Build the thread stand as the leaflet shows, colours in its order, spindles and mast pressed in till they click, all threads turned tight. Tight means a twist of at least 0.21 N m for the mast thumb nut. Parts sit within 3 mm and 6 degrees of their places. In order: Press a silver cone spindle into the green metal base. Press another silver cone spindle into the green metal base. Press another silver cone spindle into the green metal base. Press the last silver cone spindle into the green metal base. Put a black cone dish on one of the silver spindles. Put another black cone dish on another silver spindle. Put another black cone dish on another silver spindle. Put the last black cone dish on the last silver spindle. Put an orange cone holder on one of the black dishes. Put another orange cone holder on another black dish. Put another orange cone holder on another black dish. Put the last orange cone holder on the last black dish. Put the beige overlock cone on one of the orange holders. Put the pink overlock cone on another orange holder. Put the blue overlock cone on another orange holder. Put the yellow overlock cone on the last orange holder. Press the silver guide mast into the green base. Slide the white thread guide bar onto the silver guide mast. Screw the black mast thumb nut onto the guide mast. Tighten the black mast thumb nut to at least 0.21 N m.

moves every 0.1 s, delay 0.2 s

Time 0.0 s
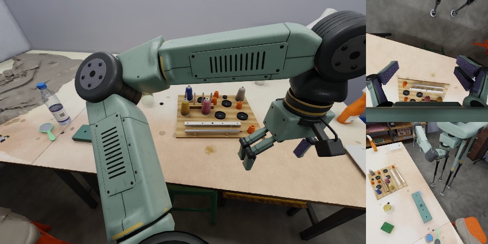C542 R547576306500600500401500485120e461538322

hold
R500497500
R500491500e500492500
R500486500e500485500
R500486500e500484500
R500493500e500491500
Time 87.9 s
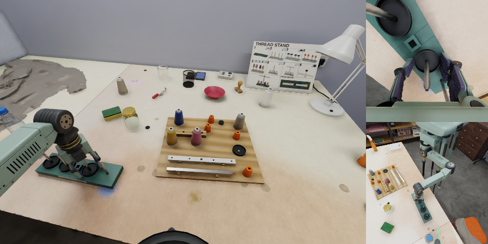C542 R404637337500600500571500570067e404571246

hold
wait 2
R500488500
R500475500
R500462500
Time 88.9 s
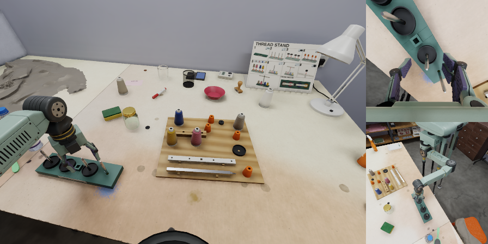C542 R405622336500600500571500570072e405562246

R553497492e501496500
R558503492e500500504
R559504494
R561505496
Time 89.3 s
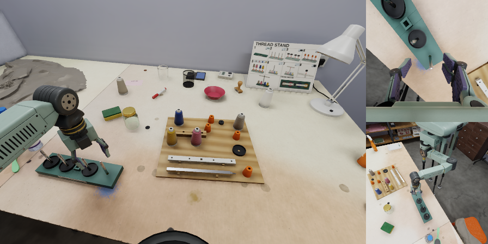C542 R423617334499600500571500570072e405560245

R560505497
R560505499
R558504500
R559504502
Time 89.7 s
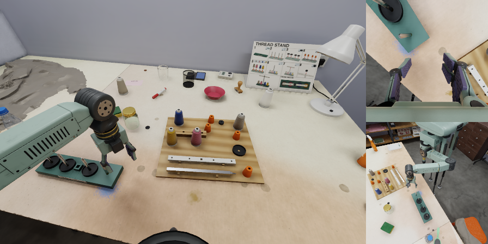C542 R447620332499600500571501570072e406557254

R560505504
R559505506e512497548
R557504507e517498551
R559504509e521498554
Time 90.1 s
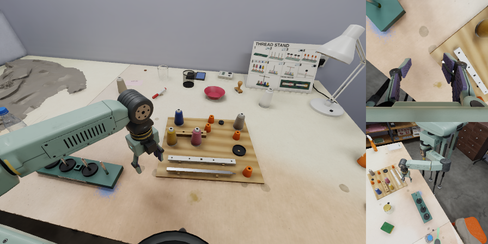C542 R471621333499600500571501570072e409555271

R558504511
R557504513
R556504515
R558504517
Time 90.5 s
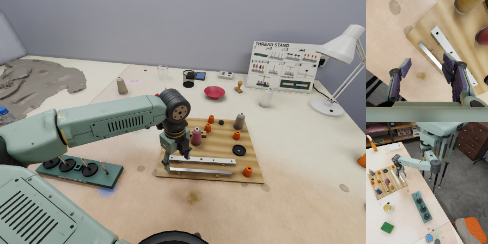C542 R495623337499600500571501570072e420553294

R557504518
R556504520
R555504521e546507540
R554504523
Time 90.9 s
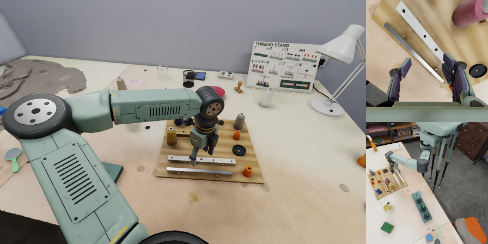C542 R518625344499600499571501570072e438552314

R553505524
R553504526
R550505526
R544509524
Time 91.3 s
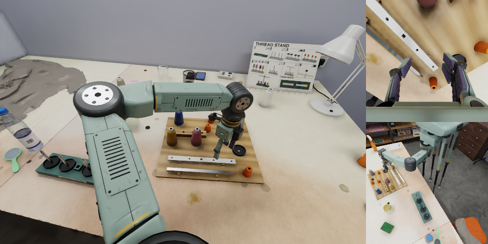C542 R541627354499600499571501570072e458555328

R534514519
R519516512
R507516506
R500511502
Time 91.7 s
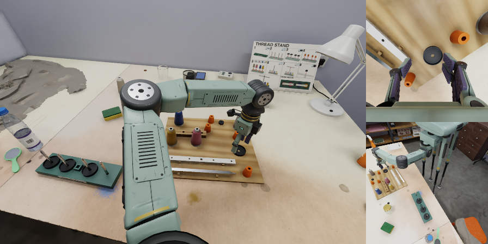C542 R558631363499600499571501570072e474559334

hold
hold
hold
hold
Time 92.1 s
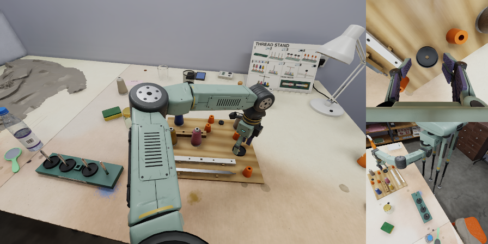C542 R558635363500600500571500570072e474561334

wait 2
R500506500
R500513501500500500494
R500515501
R500512501
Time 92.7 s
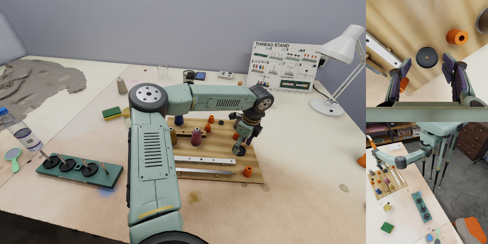C542 R558637364500600500571500570072e474562334

R500507500
hold
hold
R500500500500500500460
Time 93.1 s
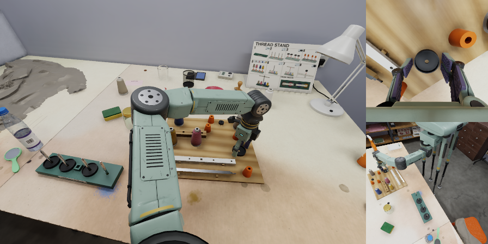C542 R558640364500600500571500570066e474564335

R500500500500500500460
R500500500500500500460
R500500500500500500460
R500500500500500500490
R500500500500500500490
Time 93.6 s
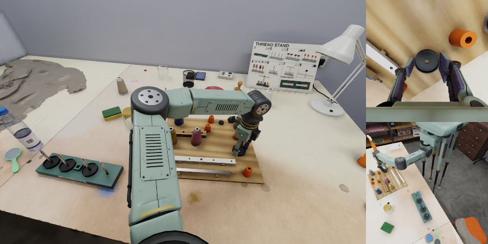C542 R558640364500600500571500570057e474564335

R500500500500500500490
hold
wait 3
R499490500
R496481498
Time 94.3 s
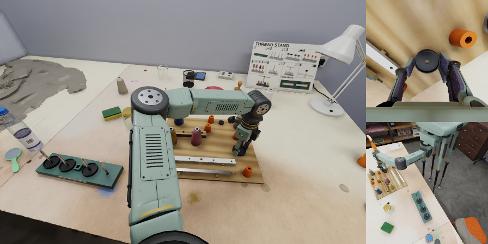C542 R558640364500600500571500570056e474564335

R483476493
R469478487
R457482483
R452487480e452492479
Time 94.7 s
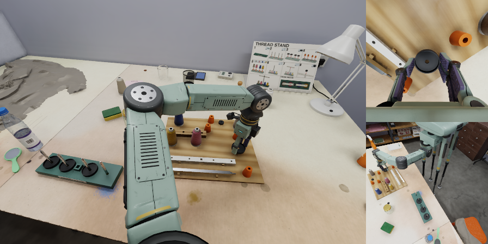C542 R552632361500600501571499570056e467558332

R448490479
R448491480
R447490481
R446490482
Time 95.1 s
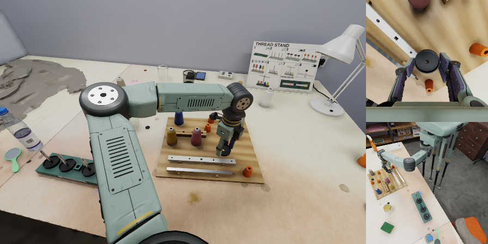C542 R532627353500600501571499570056e447555322

R446490483
R446491484
R446491485e461500456
R446491486e464502454
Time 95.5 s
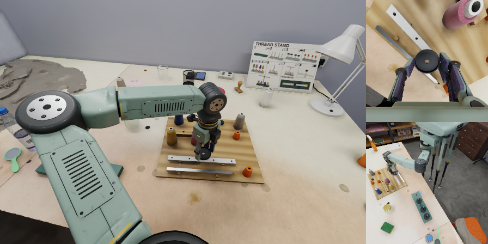C542 R510623346500600501571499570056e429552306

R446491487
R446490488
R446490489
R446490490
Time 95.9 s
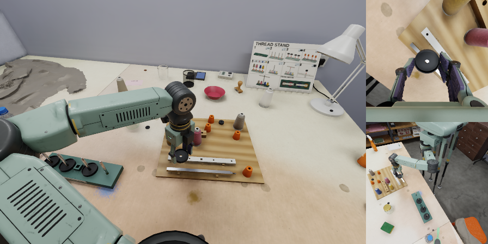C542 R488619340501600500571499570056e416552286

R446491491
R446491492
R445491493e489507459
R444490494
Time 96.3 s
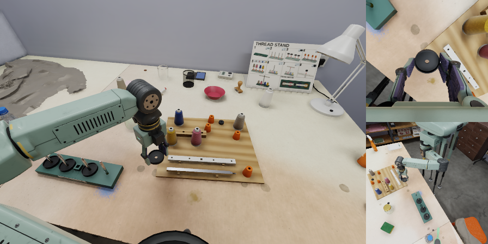C542 R466615336501600500571500570056e409553266

R445490496
R445491497
R445491497
R446493498
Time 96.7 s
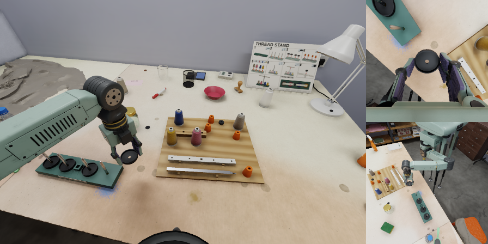C542 R444611334501600500571500570056e406556252

R454498499
R465504499
R479510500
R492513500
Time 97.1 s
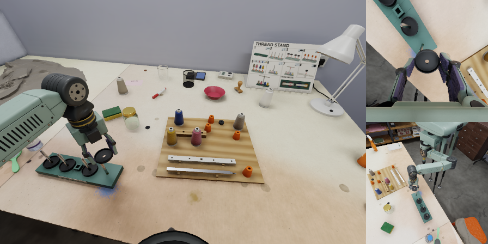C542 R425610333501600500571500570056e406557245

R499509501
hold
hold
hold
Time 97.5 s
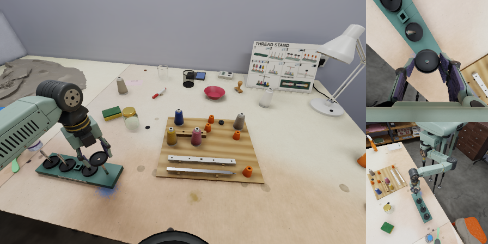C542 R422614333500600500571500570056e405559245

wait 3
R500505499
R500510499
R500513499
R500514500
R500521500
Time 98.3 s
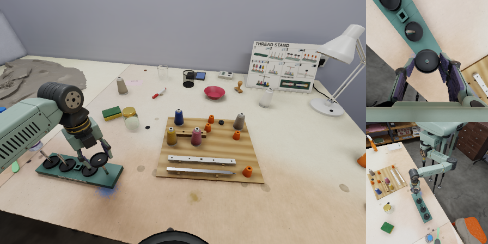C542 R422616333500600500571500570056e405561244

R500529500e497518500
R500536500
R500538500
R500530500
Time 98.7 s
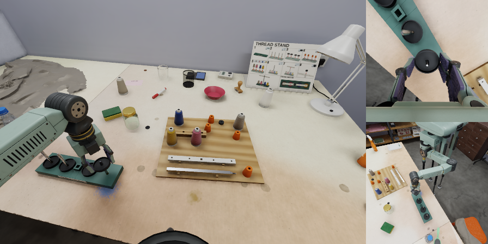C542 R422626333500600500571500570056e404567245

R500520500
R500510500
hold
hold
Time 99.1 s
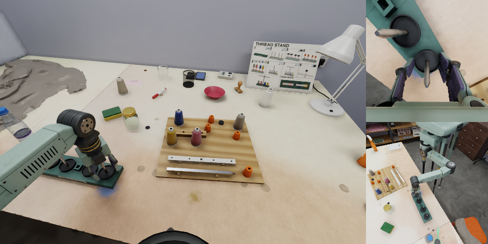C542 R422637333500600500571500570056e404571245

R500501500500500500515
hold
hold
hold
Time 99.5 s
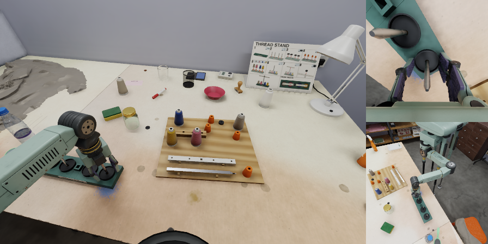C542 R422637333500600500571500570060e403572245

hold
hold
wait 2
R500488500
R500474500
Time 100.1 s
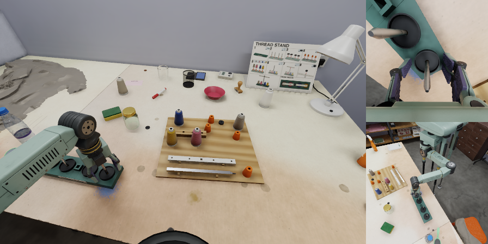C542 R422637333500600500571500570071e404572245

R500458500
R502449500500500500474
R510449503500502500500
R520454507500504500500
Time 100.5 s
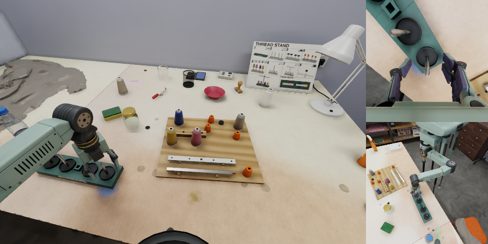C542 R422626333500600500571500570071e404564244

R535471512499507500500
R546486517499509500500
R553496520499511500500
R554499521500511499500e506499542
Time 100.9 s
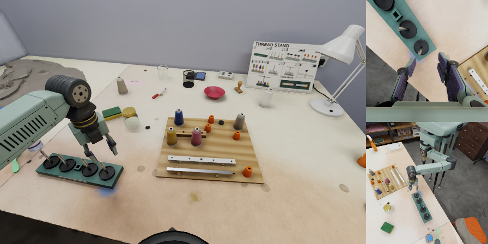C542 R433610336499600500576500565046e406556253

R554500522500511499500
R554501524500512499500
R554500526500512500500
R553500526501512500500
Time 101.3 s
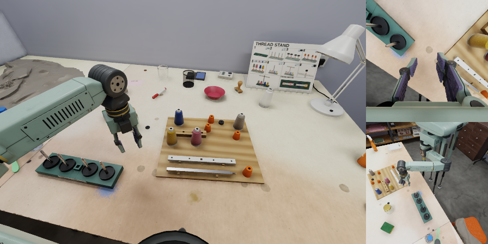C542 R454609345500600499585500553045e409554271

R552500527501512499500
R551500529501511499500
R550500531500511500500
R549500532500512500500
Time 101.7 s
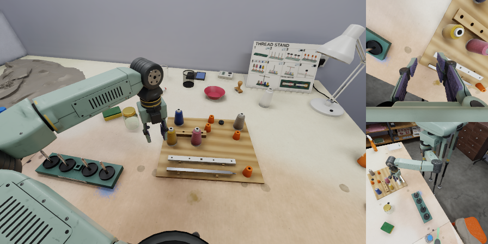C542 R476609356500600500593500537045e418553291

R547500532501512499500
R548500534501512499500e537506542
R546500535501511500500e540507540
R546500538501511500500
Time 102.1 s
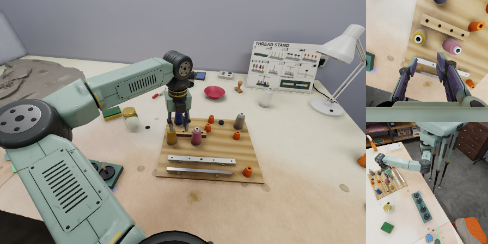C542 R496609370500600499598500521045e433553310

R545501539501511500500
R543503539501512500500
R537511535501510500500
R531521530501508499500
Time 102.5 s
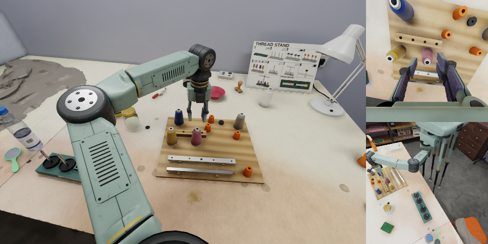C542 R515609385500600499600500506045e452556325

R520532520501506499500
R510538511
R503534505
R500524502
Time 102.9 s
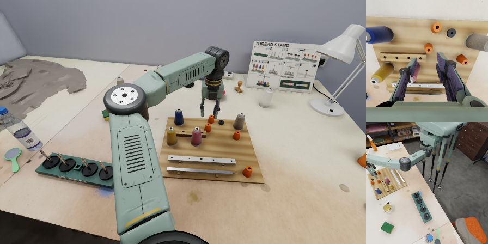C542 R526618395500600499600500495045e463562331

R500513500501500500500
hold
hold
hold
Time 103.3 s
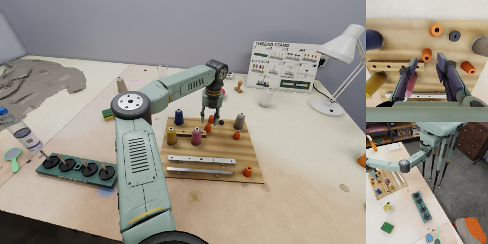C542 R527627396500600500600500495045e463566332

hold
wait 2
R500505500
R500512500
R500519500
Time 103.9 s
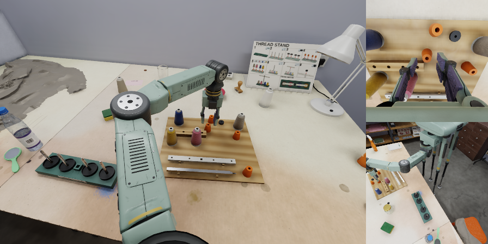C542 R526627396500600500600500495045e463566332

R500521500500500500491
R500518499
R500513500
R500506500
